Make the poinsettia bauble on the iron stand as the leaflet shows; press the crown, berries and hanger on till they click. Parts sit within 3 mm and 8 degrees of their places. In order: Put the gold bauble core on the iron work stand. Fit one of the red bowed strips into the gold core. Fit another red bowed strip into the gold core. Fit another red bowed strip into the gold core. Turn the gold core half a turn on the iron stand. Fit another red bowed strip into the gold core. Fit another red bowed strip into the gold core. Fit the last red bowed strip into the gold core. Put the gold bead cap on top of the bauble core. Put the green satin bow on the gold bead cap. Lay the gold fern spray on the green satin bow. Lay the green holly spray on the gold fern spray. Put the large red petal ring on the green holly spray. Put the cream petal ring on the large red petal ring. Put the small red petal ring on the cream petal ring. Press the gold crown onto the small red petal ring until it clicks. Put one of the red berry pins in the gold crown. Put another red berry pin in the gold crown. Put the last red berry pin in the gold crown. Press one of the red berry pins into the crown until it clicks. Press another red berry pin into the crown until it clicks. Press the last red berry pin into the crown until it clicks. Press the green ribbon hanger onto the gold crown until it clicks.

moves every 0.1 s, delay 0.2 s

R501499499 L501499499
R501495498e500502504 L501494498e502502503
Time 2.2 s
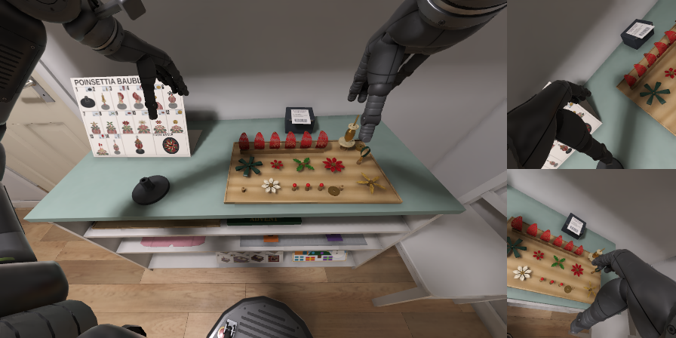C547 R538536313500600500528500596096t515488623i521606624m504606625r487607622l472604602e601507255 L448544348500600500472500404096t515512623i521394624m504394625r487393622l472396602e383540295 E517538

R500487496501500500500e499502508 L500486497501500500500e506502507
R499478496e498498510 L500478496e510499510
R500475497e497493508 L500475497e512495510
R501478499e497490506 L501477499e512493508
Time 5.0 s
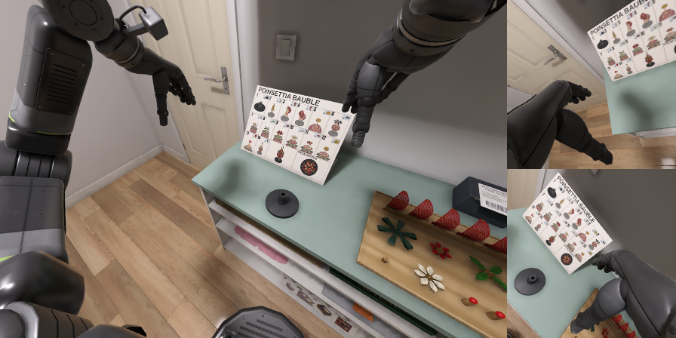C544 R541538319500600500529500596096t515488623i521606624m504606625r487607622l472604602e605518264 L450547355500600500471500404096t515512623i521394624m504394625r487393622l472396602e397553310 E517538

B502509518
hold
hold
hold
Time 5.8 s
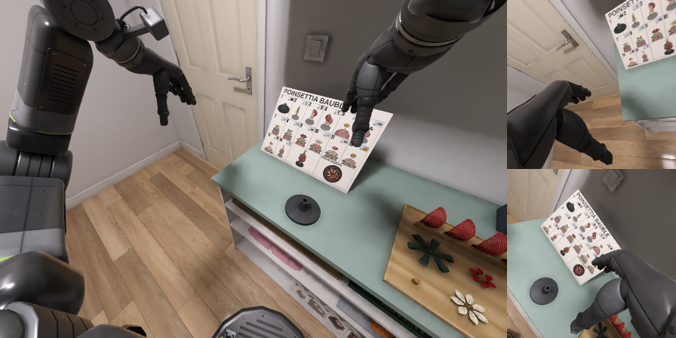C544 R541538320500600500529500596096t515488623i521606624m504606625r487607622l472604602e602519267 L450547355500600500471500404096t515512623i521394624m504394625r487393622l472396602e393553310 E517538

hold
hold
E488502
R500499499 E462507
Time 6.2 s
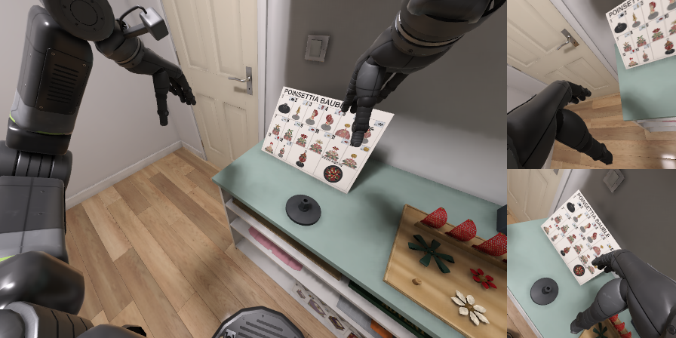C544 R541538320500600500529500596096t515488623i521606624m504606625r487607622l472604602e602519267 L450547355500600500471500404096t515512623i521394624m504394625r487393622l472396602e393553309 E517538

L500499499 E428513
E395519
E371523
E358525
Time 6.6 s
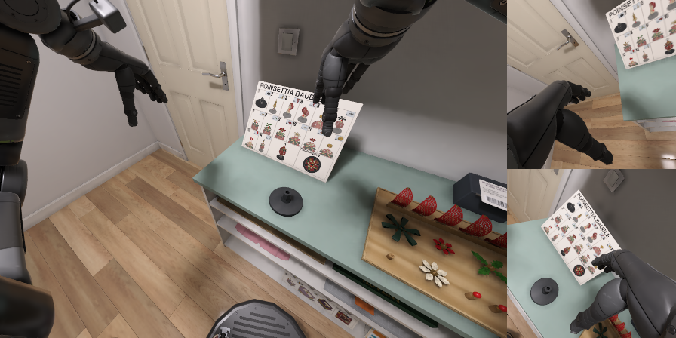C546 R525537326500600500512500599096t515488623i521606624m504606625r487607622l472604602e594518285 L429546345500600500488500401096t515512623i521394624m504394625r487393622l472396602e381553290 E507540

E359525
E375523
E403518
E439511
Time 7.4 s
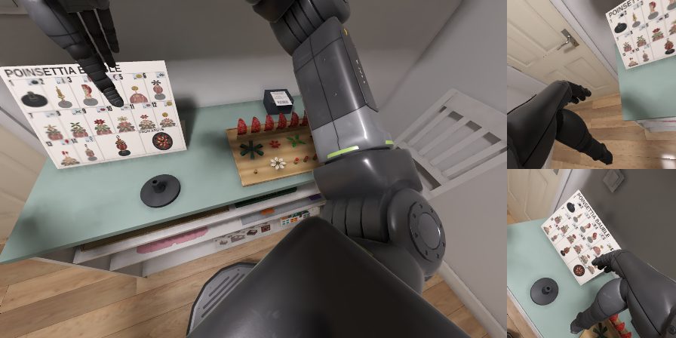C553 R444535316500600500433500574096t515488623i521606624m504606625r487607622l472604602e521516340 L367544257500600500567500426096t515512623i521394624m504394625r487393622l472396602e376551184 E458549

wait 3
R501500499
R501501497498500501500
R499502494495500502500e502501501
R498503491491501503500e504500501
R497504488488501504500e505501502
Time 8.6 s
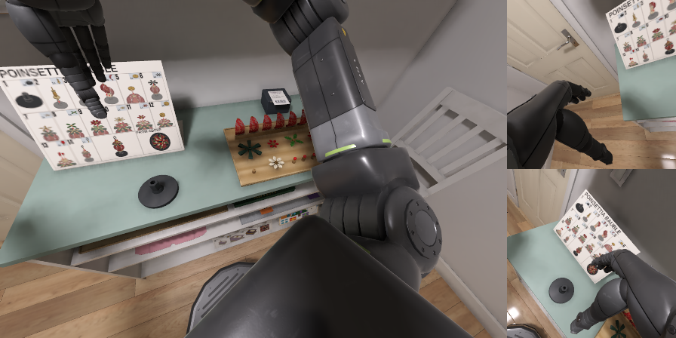C553 R441538309494598483434509574096t515488623i521606624m504606625r487607622l472604602e521516341 L366544256500600500567500426096t515512623i521394624m504394625r487393622l472396602e376551183 E457549

R496500470470507505500e507505504
R496497469466509504500e510504504
R496491468462511504500e513505505
R496485469459513502500e512506505
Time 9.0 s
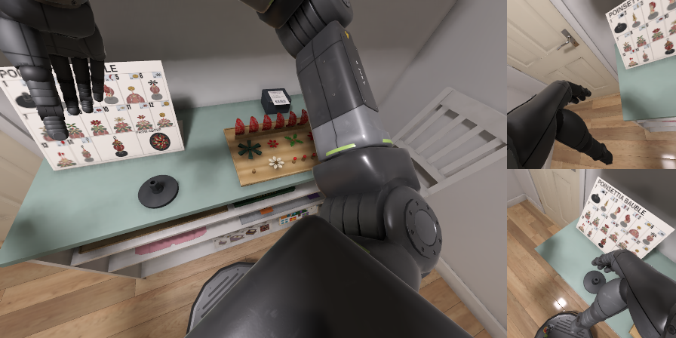C553 R438539297485585450438531572096t515488623i521606624m504606625r487607622l472604602e524518343 L366544256500600500567500426096t515512623i521394624m504394625r487393622l472396602e376551183 E457549

R496479471455515500500e512507505
R495472476451517497500e514507505
R494466484447519494500e514508505
R493462493444521492500e516508505
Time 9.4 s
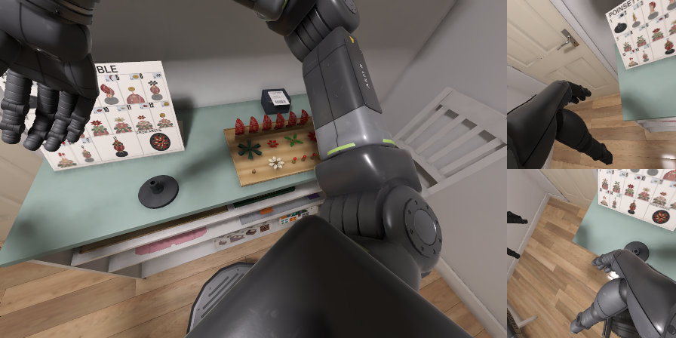C553 R435532282470545416448566554096t515488623i521606624m504606625r487607622l472604602e529520345 L366544256500600500567500426096t515512623i521394624m504394625r487393622l472396602e376551183 E457549

R491460504442522489500e515507504
R489459517439522487500e516508504
R488462530436522485500e516509504
R489464540435522485500e516510504
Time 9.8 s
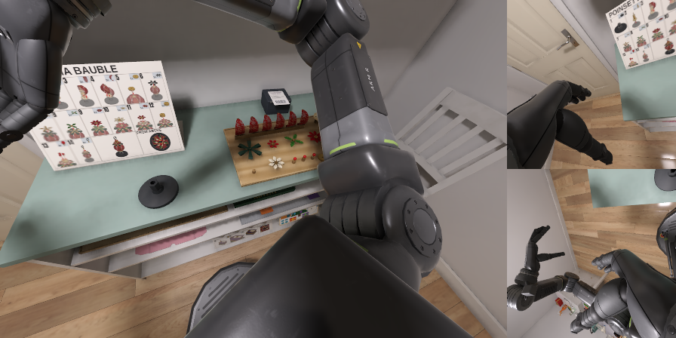C553 R430515279445481419466594500096t515488623i521606624m504606625r487607622l472604602e535523346 L366544256500600500567500426096t515512623i521394624m504394625r487393622l472396602e376551183 E457549

R493465545436520487500e516506502
R498465547437518490500
R503468548438517491500
R507477549439516492500
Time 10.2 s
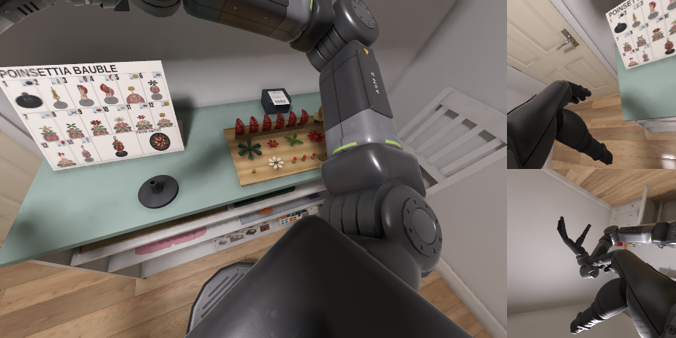C553 R424498296419445479473566430096t515488623i521606624m504606625r487607622l472604602e542525347 L366544256500600500567500426096t515512623i521394624m504394625r487393622l472396602e376551183 E457549

R509489550440516492500
R512500549441516492500
R516509546443516492500
R521518539446516492500
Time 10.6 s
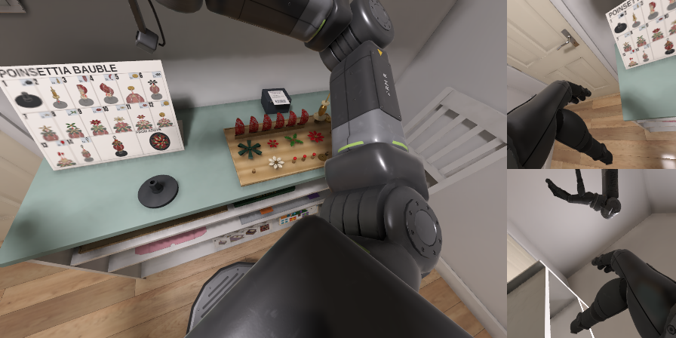C553 R425490316415461536460504409096t515488623i521606624m504606625r487607622l472604602e548525347 L366544256500600500567500426096t515512623i521394624m504394625r487393622l472396602e376551183 E457549

R524525533448517492500
R527532526450518491500
R529536518454518490500
R532539511457518490500
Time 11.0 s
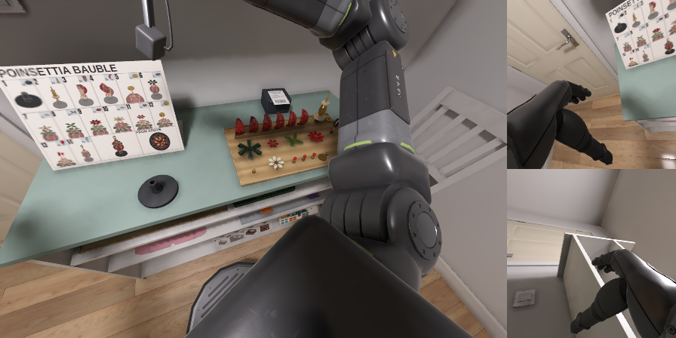C553 R433499337428522566436442450096t515488623i521606624m504606625r487607622l472604602e554524346 L366544256500600500567500426096t515512623i521394624m504394625r487393622l472396602e376551183 E457549

R534539505461518489500
R536537500464518488500
R537535495468518488500
R537532492472517488500
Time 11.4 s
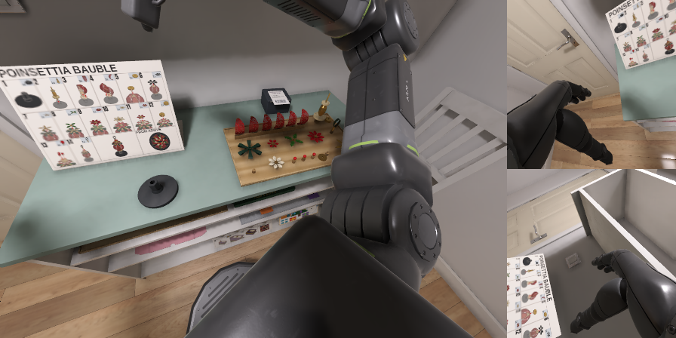C553 R447517342450569553422438508096t515488623i521606624m504606625r487607622l472604602e558525345 L366544256500600500567500426096t515512623i521394624m504394625r487393622l472396602e376551183 E457549

R536528490476516488500
R535524488479515488500
R532520488482513489500
R530517489485511489500
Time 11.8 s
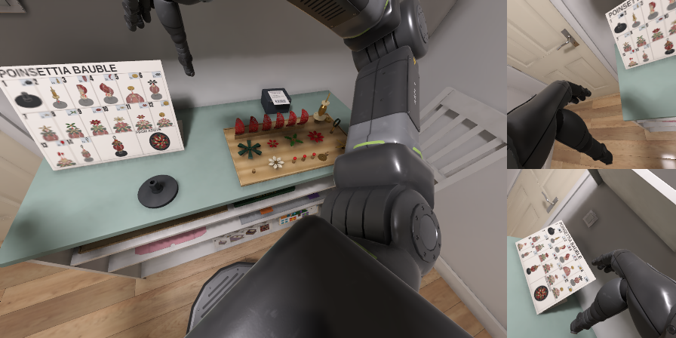C553 R462533339474593527421463549096t515488623i521606624m504606625r487607622l472604602e563525344 L366544256500600500567500426096t515512623i521394624m504394625r487393622l472396602e376551183 E457549

R527514490488510490500
R523510490491509491500
R518507492493507493500
R514505494495505495500
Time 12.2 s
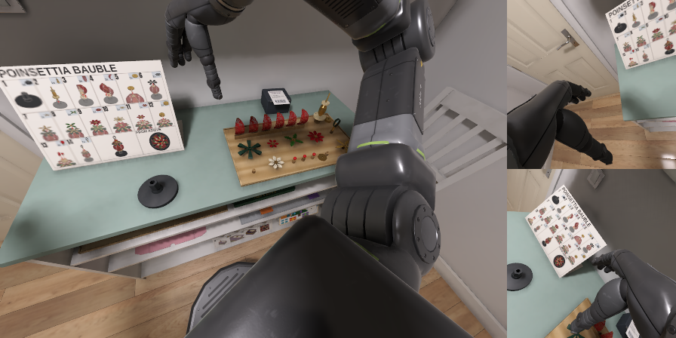C553 R476541333491599508427488568096t515488623i521606624m504606625r487607622l472604602e565525343 L366544256500600500567500426096t515512623i521394624m504394625r487393622l472396602e376551183 E457549

R510503496497503497500
R505501498498501498500
hold
hold
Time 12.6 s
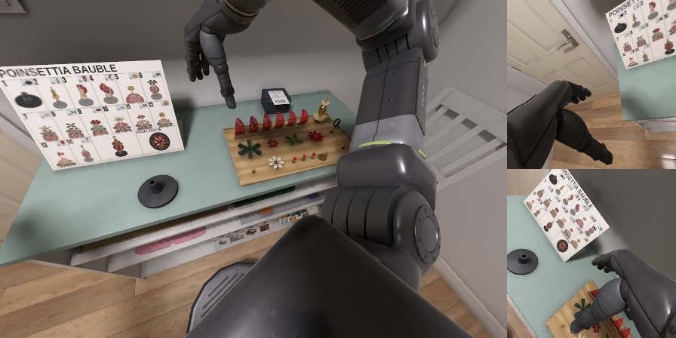C553 R482544330499600501433499574096t515488623i521606624m504606625r487607622l472604602e566524342 L366544256500600500567500426096t515512623i521394624m504394625r487393622l472396602e376551183 E457549

hold
Ri501500500r500493501l500499501
Ri502500500m501500500r500467498l502482507
Rm502500500r502439474l505451500
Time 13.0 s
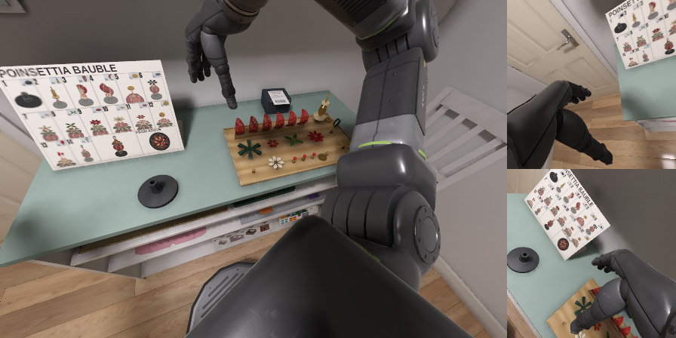C553 R482544330500600500433500574096t515488623i521606624m504606625r487607622l472604602e566524342 L366544256500600500567500426096t515512623i521394624m504394625r487393622l472396602e376551183 E457549

Ri502500500r502446453l507438474
Rr504470452l505457454
Rr502493473l503486462
Rr500499491l501500481
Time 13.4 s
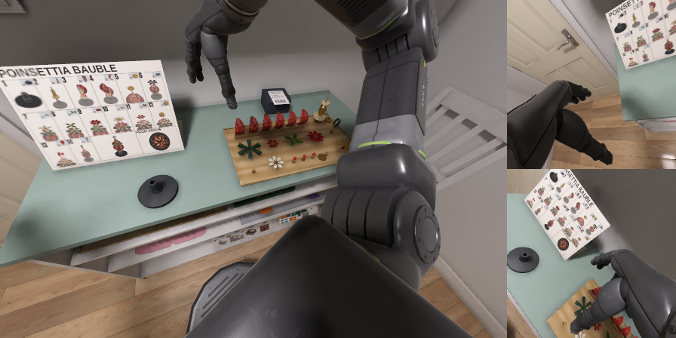C553 R482544330500600500433500574096t515488623i524605624m506606625r490542586l477544591e566524342 L366544256500600500567500426096t515512623i521394624m504394625r487393622l472396602e376551183 E457549

Rr500501495l501501493
R503499501t500505501i500492501m500495500
R507500504t500510501i500486501m500489500l500500498
R513502510t500511501i500486500m500488500r500500499
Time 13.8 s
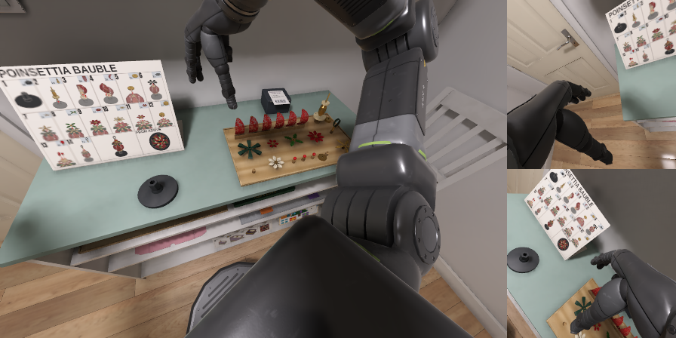C553 R482544330500600500433500574096t515488623i524605624m506606625r490540569l479539561e566524342 L366544256500600500567500426096t515512623i521394624m504394625r487393622l472396602e376551183 E457549

R521505518500499500500t500513500i500489500m500488500
R529508525t500513500i500488500m500488500
R536511531500499500500t500512500i500494500m500488500
R540512533t500506500i500495500m500494500
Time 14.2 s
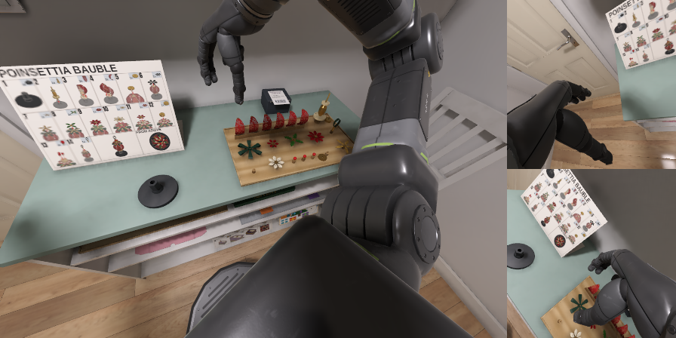C553 R488545336500600500432500573072t515503624i524588625m506591625r490540566l479539560e572528342 L366544256500600500567500426096t515512623i521394624m504394625r487393622l472396602e376551183 E457549

R541513534501499500500t500504500i500497500m500495500
R540514534i500498500m500499500
R539514535500499500500t500513499i499494500m500493499r500500498l500500499
R539514534t500502500i500499500m501498500r500500499l501500500
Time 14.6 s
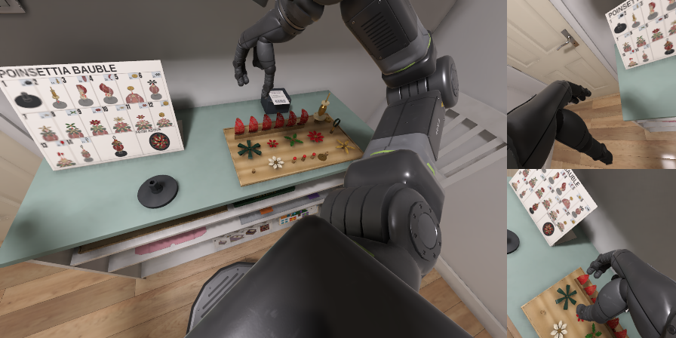C553 R504551350500600500431500572054t515512624i524580625m506582625r490540566l479539560e587541336 L366544256500600500567500426096t515512623i521394624m504394625r487393622l472396602e376551183 E457549

R539515534500499499500t500509499i500495499m500494499r500500499l500500499
R539516534t500496500i500502500m500501500r500500501l500500501
R539515534501499500500
R539515534501499500500
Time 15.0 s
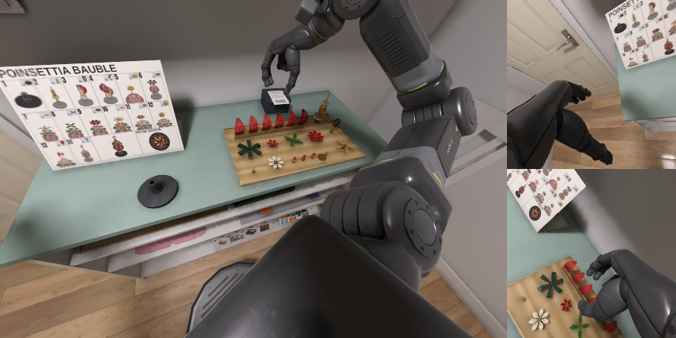C553 R521557364500600499430501571042t515519624i524576625m506577625r490540565l479539559e599550327 L366544256500600500567500426096t515512623i521394624m504394625r487393622l472396602e376551183 E457549

R539515534
R538516534e507509490 Le500501500
R538516534501499500500
R538516534
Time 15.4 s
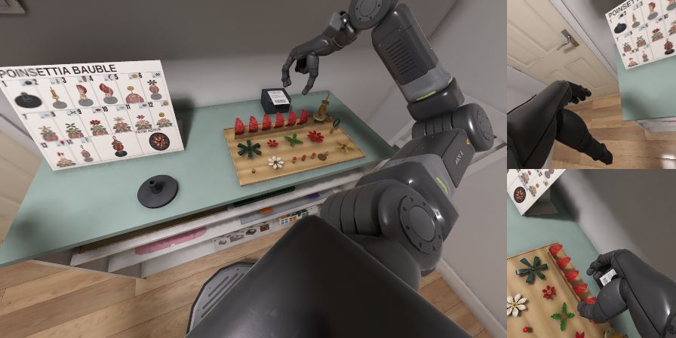C553 R537564378500600500429500571049t515515624i523579625m506579625r490540566l479539560e605554319 L366544256500600500567500426096t515512623i521394624m504394625r487393622l472396602e376551183 E457549

R539517534500499499500
R538516533
R538516533501499500500
R538516533501499500500
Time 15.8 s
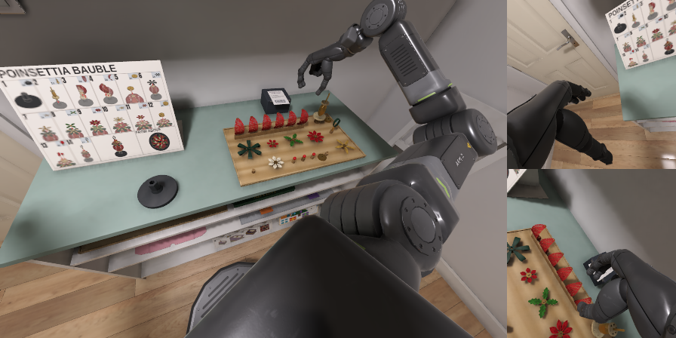C553 R553571393500600499428501569049t515515624i523579625m506579625r490540566l479539560e606556317 L366544256500600500567500426096t515512623i521394624m504394625r487393622l472396602e376551183 E457549

R537517533
R537518534500499499500
R537518533501499499500
R535517531
